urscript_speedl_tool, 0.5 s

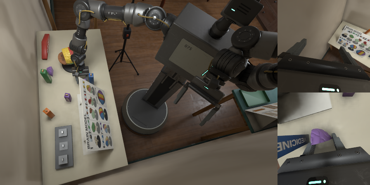R -180 1137 539, 8 91 -40, -98 0 -20, 54. L 302 524 168, -37 71 -61, -60 32 73, 110. Base. Camera 1955, 19 90 39, 98 -21 0

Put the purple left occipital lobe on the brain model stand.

speedl(in_tool([0.028, -0.001, -0.066, -0.01, 0.00, 0.03]), a=5) # right
rq_move(142) # right
speedl(in_tool([0.000, 0.000, 0.000, 0.00, 0.00, 0.00]), a=5) # left
rq_move(0) # left
set_base([0.000, 0.000, 0.000])
